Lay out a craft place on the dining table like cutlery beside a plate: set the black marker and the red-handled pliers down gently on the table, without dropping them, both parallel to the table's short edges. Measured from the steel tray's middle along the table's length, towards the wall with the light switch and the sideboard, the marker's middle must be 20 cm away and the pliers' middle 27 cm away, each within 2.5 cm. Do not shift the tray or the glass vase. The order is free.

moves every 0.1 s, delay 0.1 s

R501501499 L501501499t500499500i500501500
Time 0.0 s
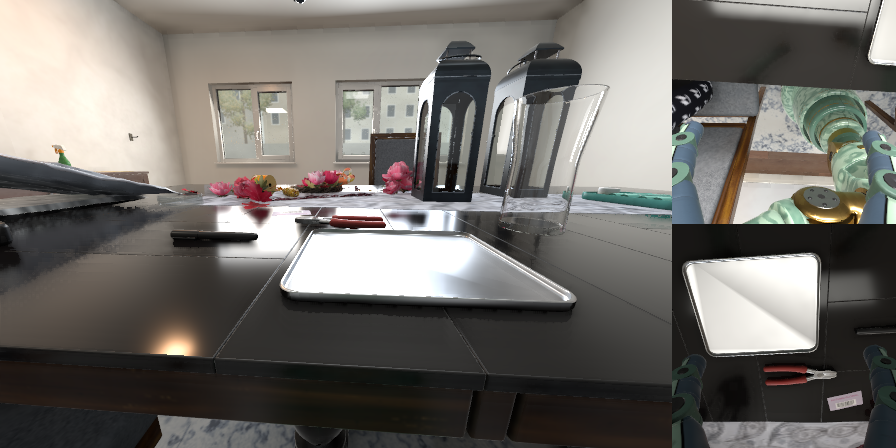C514 R507465306500600500400500508083t500451596i500549597e562436279 L446457295500600500600500493083t500550596i500451597e405445258

L502504502500495500500t500490500i500512500
L503510506500487500500t500488500e501504509
L503517511500483500500t500489500i500511500e500509514
L504522515500481500500t500492499i500510499e501508513
L505523517500481500500t500494500i500511500
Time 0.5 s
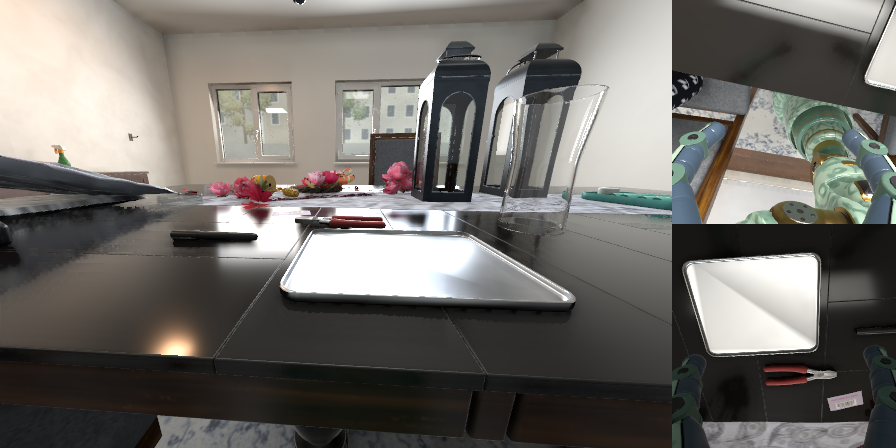C514 R506465306500600500400500508083t500451596i500549597e562436279 L447461298500600500600500508065t500538597i500462597e405448261

L505524517501481500500t500495500i500511500
L505524517501481500500t500495500i500511500
L505524517500481500500t500494500i500505500
L505524518500481501500t500493500i500505500
L505525517500481501500t500492500
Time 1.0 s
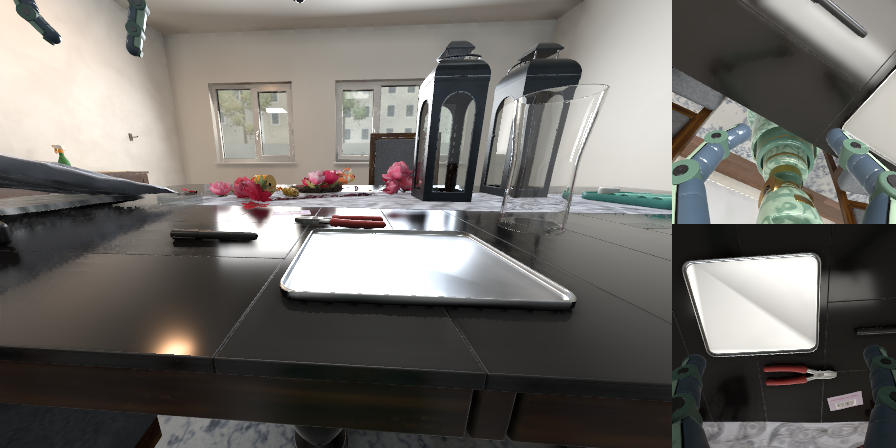C514 R506465306500600500400500508083t500451596i500549597e562436279 L449475309500600500589500546041t500528596i500477597e406450265

L505525517500481500500t500497500i500511498
L505524517501481500500t500484495i500527489
L504524518501481500500t500498500i500499500e508498511
L504524517500481500500
L505523517500481500500
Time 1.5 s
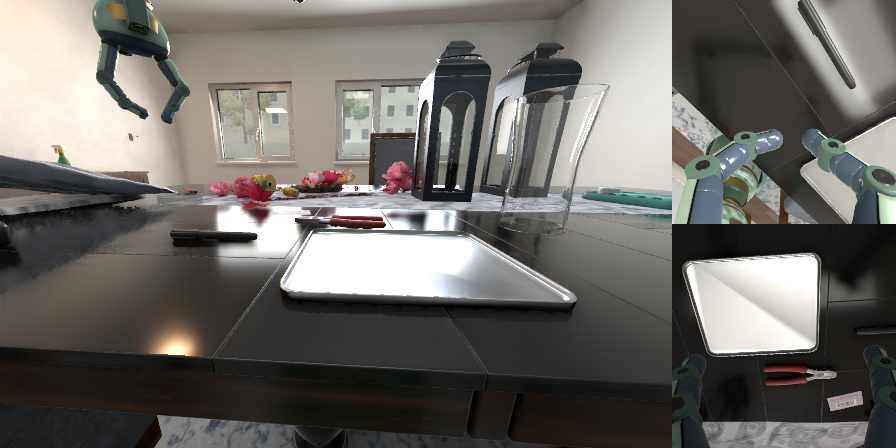C514 R506465306500600500400500508083t500451596i500549597e562436279 L451488319500600500567500574015t500517595i500491594e409451271

L505524517500481500500
L505524518501481500500
L505524518501481500500
L504524517500481500500
L504523516500481500500e510511517
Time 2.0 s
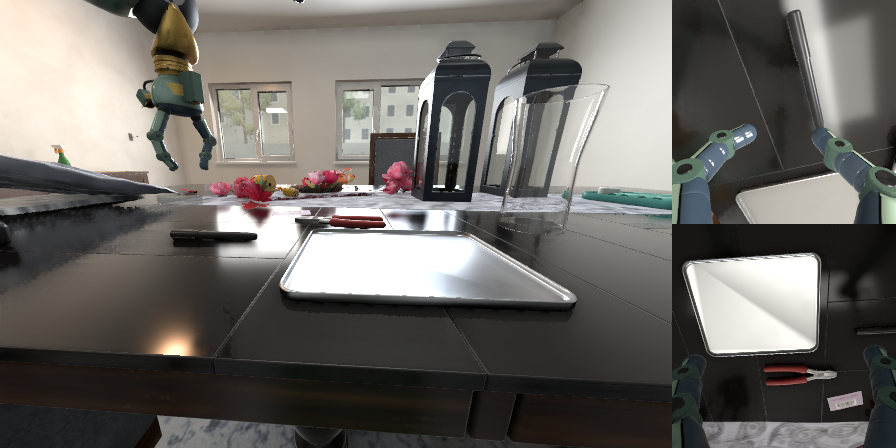C514 R506465306500600500400500508083t500451596i500549597e562436279 L454500329500600500537500593031t500521596i500480597e413453279

L504519513500481500500
L503516511500481500500
L503510507501486500500
L502505502
hold
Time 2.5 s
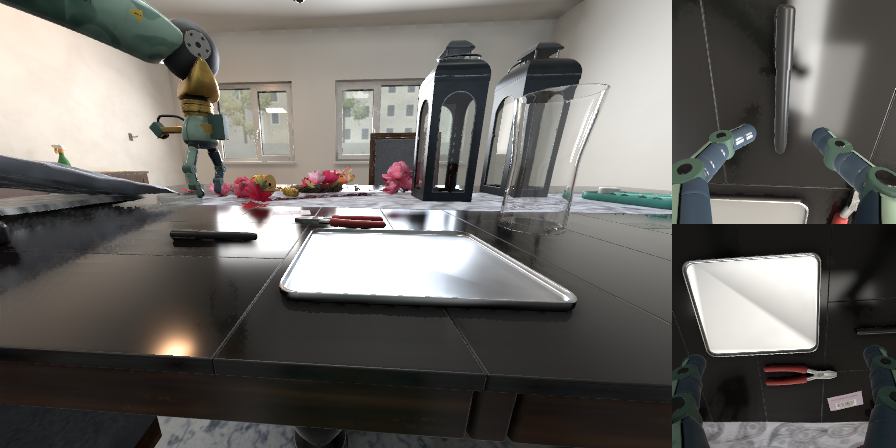C514 R506465306500600500400500508083t500451596i500549597e562436279 L455508335500600500508500600031t500521596i500480597e417457284

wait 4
L501500498
hold
hold
L501503498
L500515498
L499527499
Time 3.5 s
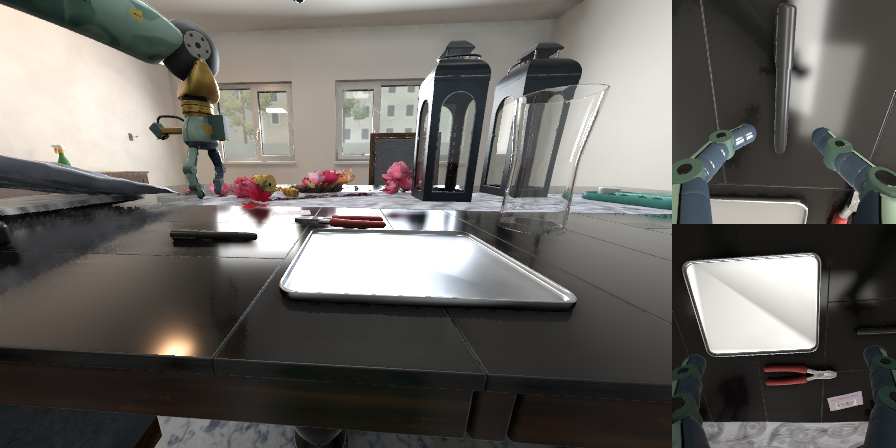C514 R506465306500600500400500508083t500451596i500549597e562436279 L455509335500600501508499600031t500521596i500480597e417457284

L499531499
L500528499500499501500
L501522499e501512505
L501516499500500500500e500512504
L500512499e501507503
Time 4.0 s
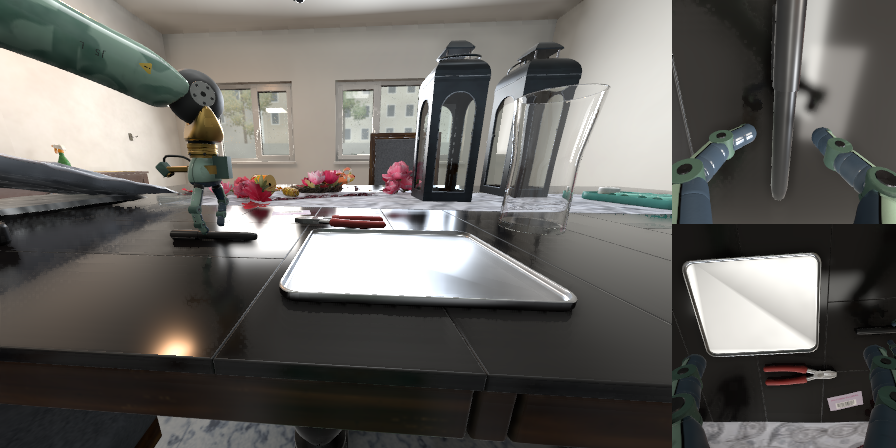C514 R506465306500600500400500508083t500451596i500549597e562436279 L455523335499600500507500600031t500521596i500480597e417463287

L501507499
L501504499
hold
hold
R501501499 Lt500495500i500504501
hold
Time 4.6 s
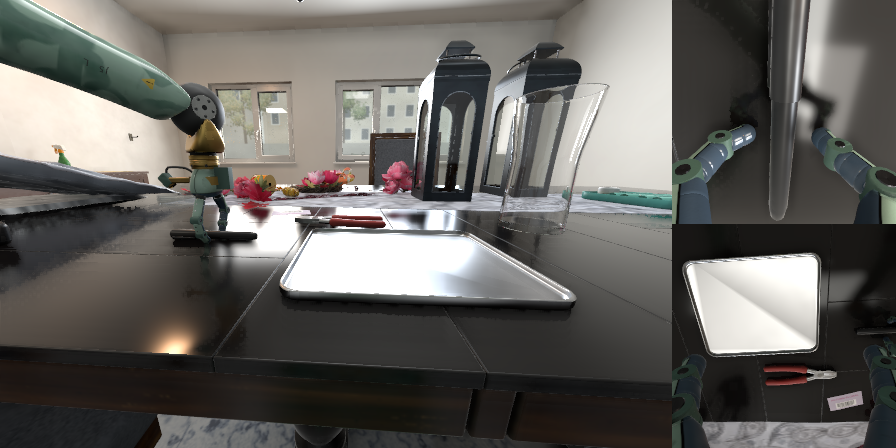C514 R506465306500600500400500508083t500451596i500549597e562436279 L455525335500600500507500600031t500521596i500479596e417465287

L501502498
Lt500495500i500505500
Lt500495500i500505500
Lt500495500
Lt500495500i500501500
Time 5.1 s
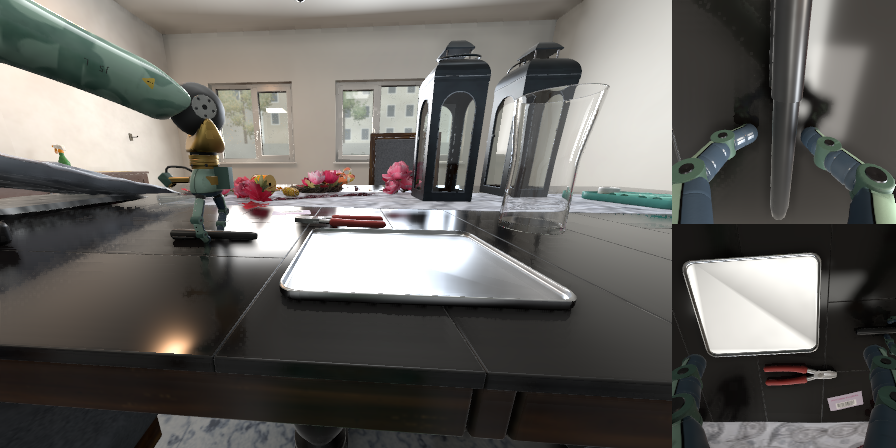C514 R507465306500600500400500508083t500451596i500549597e562436279 L455525335500600500507500600023t500514596i500480597e417465287

Lt500495500
Lt500495500i500499500
Lt500495500
Lt500494500
Lt500494500
Lt500495499i500501500
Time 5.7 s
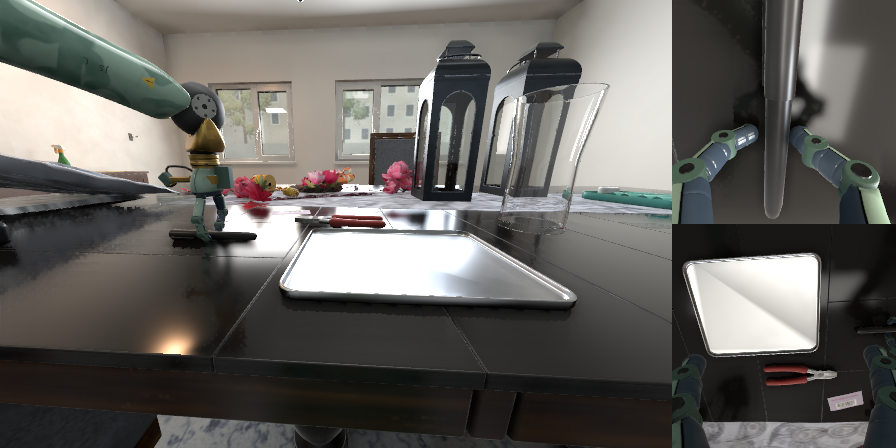C514 R507465306500600500400500508083t500451596i500549597e562436279 L455525335500600501507499600017t500508597i500481597e417465287

Lt500494497i500510498
Lt500490494i500518494
Lt500488492i500522491
Lt500489493i500520492
hold
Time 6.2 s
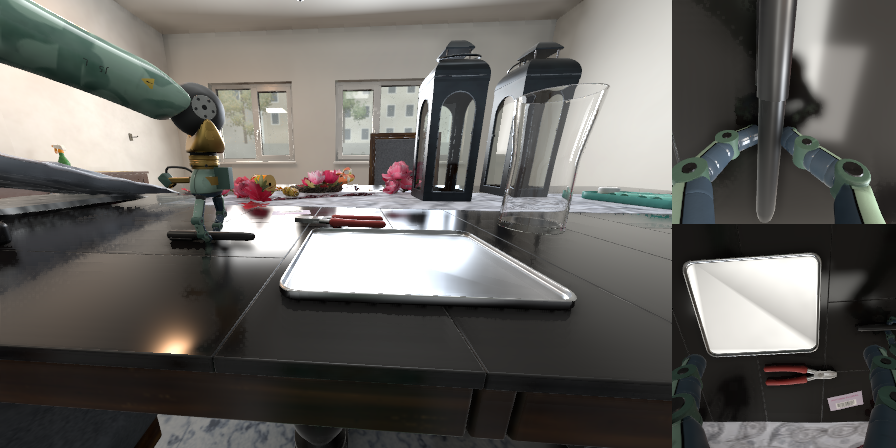C514 R507465306500600500400500508083t500451596i500549597e562436279 L455525335500600500507500600008t500502595i500483596e417465287

Lt500490494
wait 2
L500495499500498500500
L501489499500495500500
L502485497500489500500
L504484495500483500500
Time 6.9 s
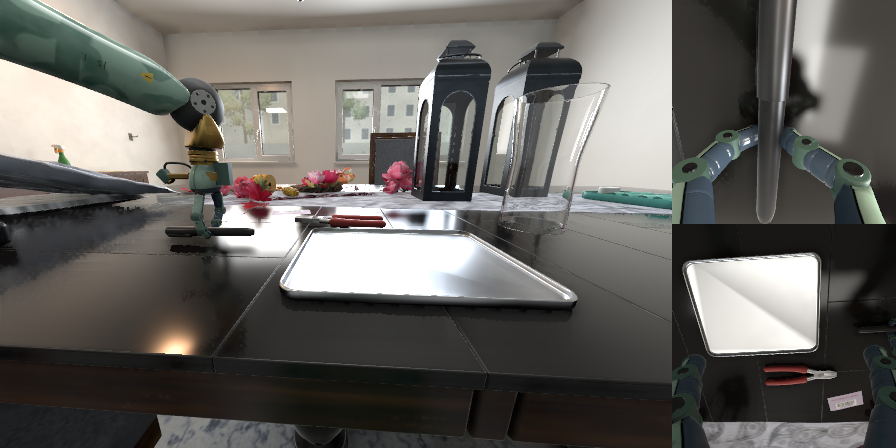C514 R506465306500600500400500508083t500451596i500549597e562435279 L455523335500600500503500600008t500502595i500484596e417464287

L505485494500481500500
L507487493500481500500
L508491492500480500500
L508494491500480500500
L508497491500481500500
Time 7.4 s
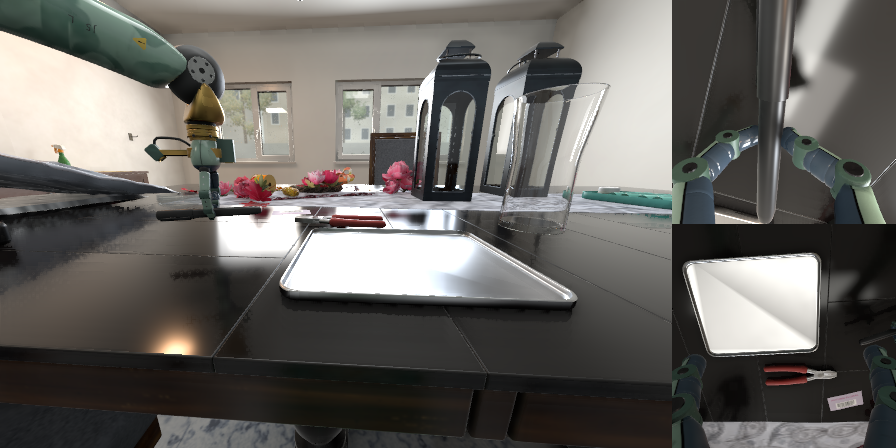C514 R507465306500600500400500508083t500451596i500549597e562435279 L458516332500600500470500595008t500502595i500484596e416461285

L508498491500481500500
L509499491500481500500
L509500491500480501500e505492501
L508501491500480501500e505492501
L508501491500481500500
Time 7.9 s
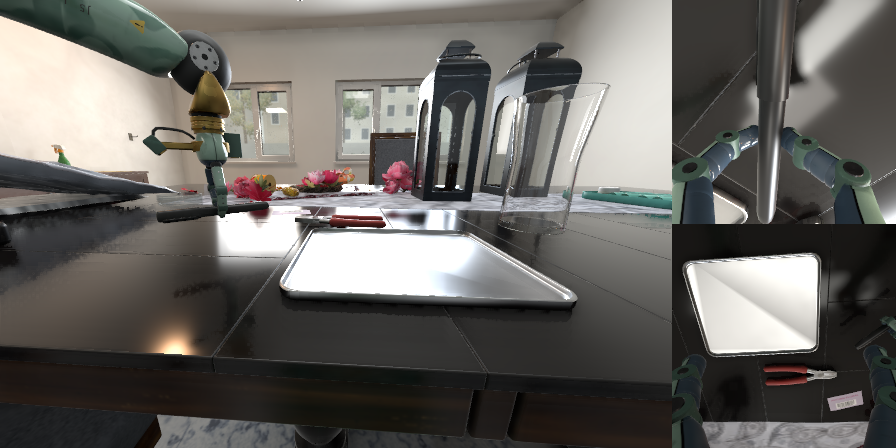C514 R506465306500600500400500508083t500451596i500549597e562435279 L462515328500600500438500578008t500502595i500484596e417458285

L508501491500481500500
L508502491500480500500
L508503491501480500500
L508504491501481500500e501502502
L508507492500481500500e501506504
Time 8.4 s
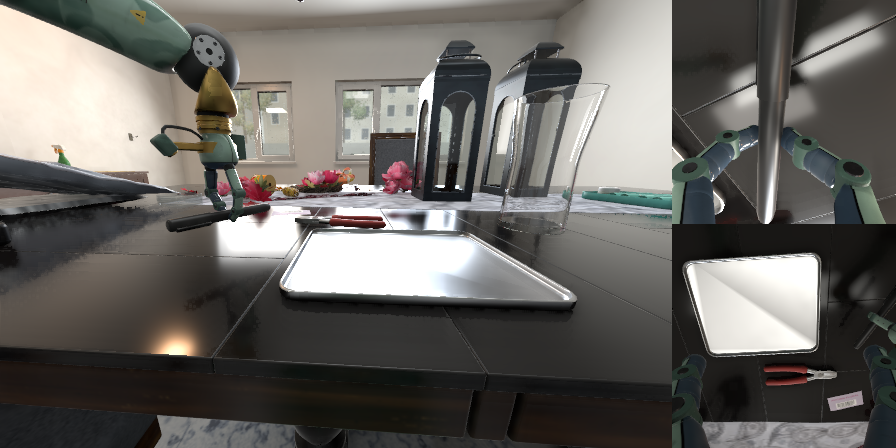C514 R507465306500600500400500508083t500451596i500549597e562436279 L466515323500600500414500551008t500502595i500484596e418456285

L507510492500480500500
L506514493500480500500
L505517494500481500500
L504517496500485500500
L502514497500490500500
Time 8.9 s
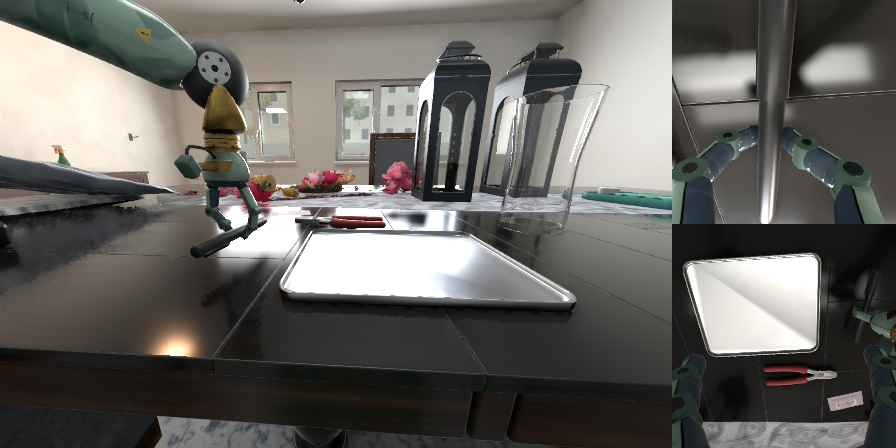C514 R507465306500600500400500508083t500451596i500549597e562436279 L469520320500600500402500520008t500502595i500484596e419459287

L501511498500495500500
L501508499
hold
hold
hold
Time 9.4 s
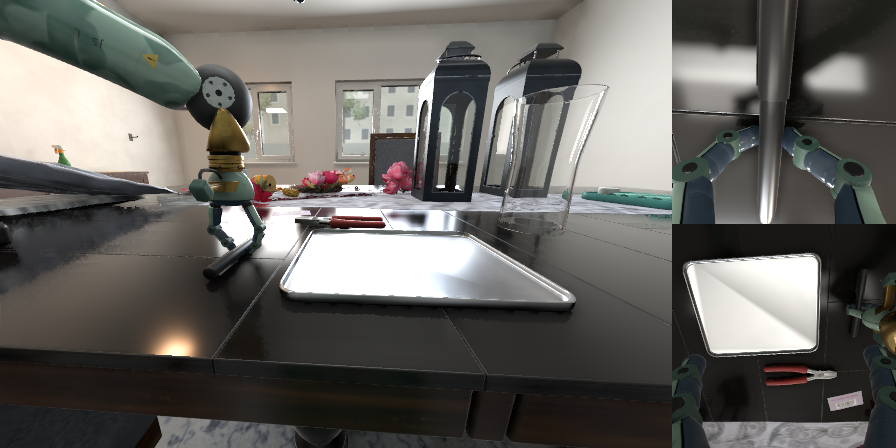C514 R507465306500600500400500508083t500451596i500549597e562436279 L470526319500600500400500507007t500502595i500484595e420461288

Lt500495497i500510497
Lt500501500i500501500
L500501499t500502500i500498500
L500499499t500504500i500496500
L500494499501502499500t500515501i500489501
L501488500501505499500t500531501i500476501
L503484503502511498500t500528501i500481501
L507482507504516497500i500490500
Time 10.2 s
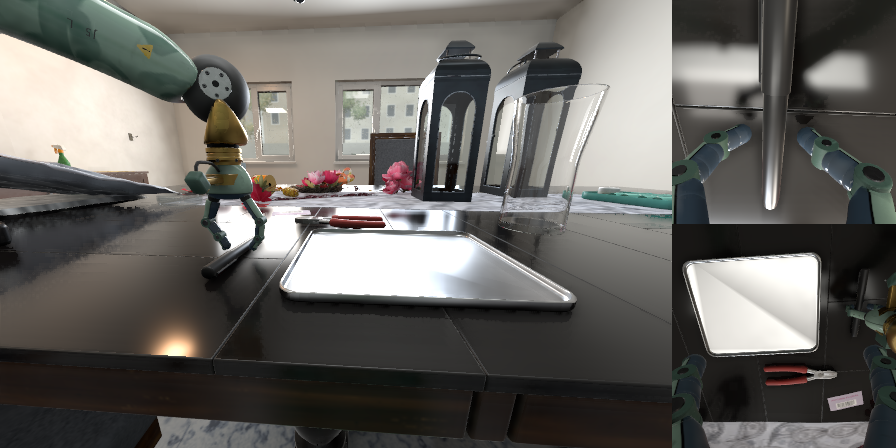C514 R507465306500600500400500508083t500450596i500549597e562436279 L470524320501600501400501509025t500513596i500477596e419460287

L510482511504518496500i500500499
L512482514504519496500
L514483517504519496500i500501500
L516486518504519496500
L516489518504519496500e515496509
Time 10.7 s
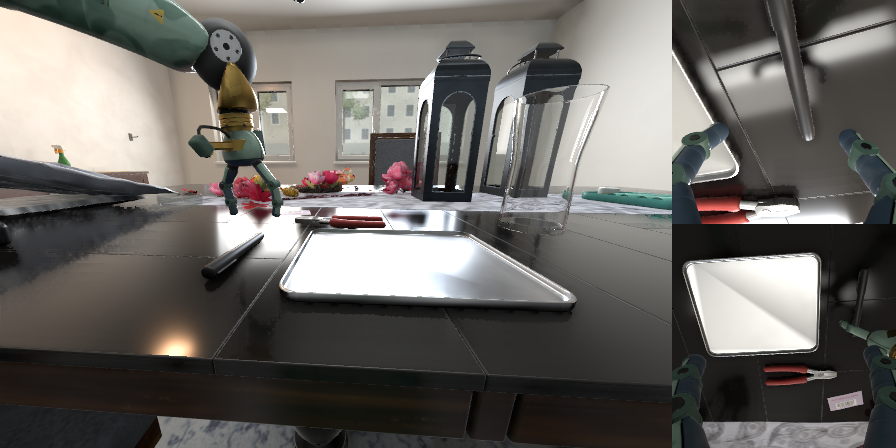C514 R506465306500600500400500508083t500450596i500549597e562436279 L475513327509599506410506542061t500536596i500464597e421458288

L516492519504519497500e514499509
L516495519504519497500e514503510
L516497519504519496500
L515498519504519496500
L515499519504519496500
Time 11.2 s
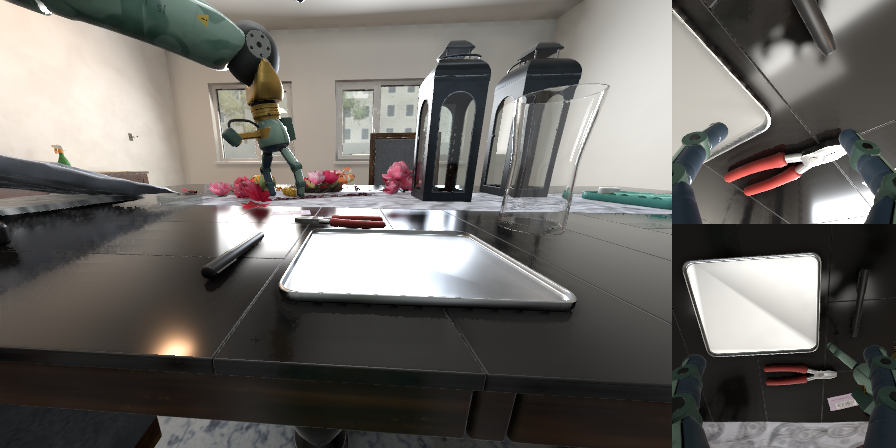C514 R507465306500600500400500508083t500451596i500549597e562436279 L484509337518598508431507572062t500536596i500464597e428459293

L516500519504519496500
L516501518504518496500
L516501518504518496500
L515500519504519496500
L515500518504519496500
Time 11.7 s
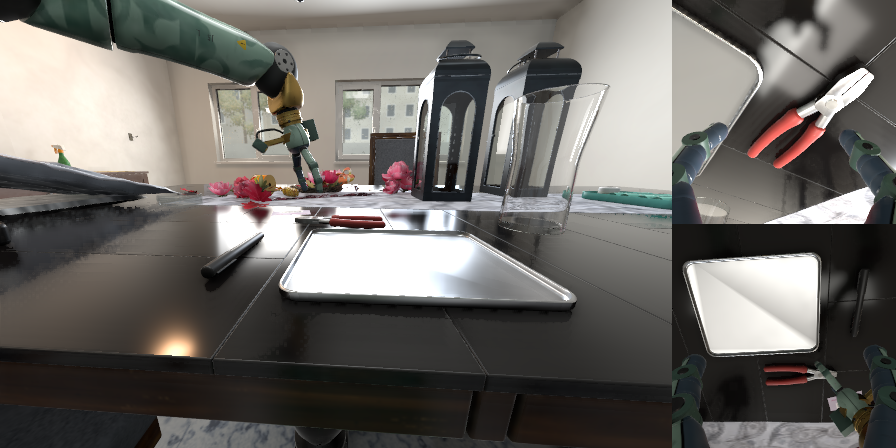C514 R507465306500600500400500508083t500451596i500549597e562436279 L491509347527596507457506590062t500536596i500464597e437464299

L514501517504519496500
L511501514504519496500
L509501510504518496500
L505501504503511498500
hold
